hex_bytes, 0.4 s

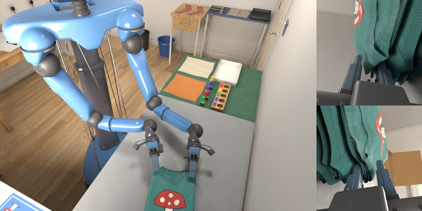R -2 873 500, 16 29 -95, -5 -95 -30, 27. L 156 874 468, -17 30 -94, 5 95 30, 27. Base. Camera 958, 0 68 73, 100 -1 0

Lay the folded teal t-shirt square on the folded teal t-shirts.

8357D774D83E7FF810A8B8098247417B57FA7FBACD800800800
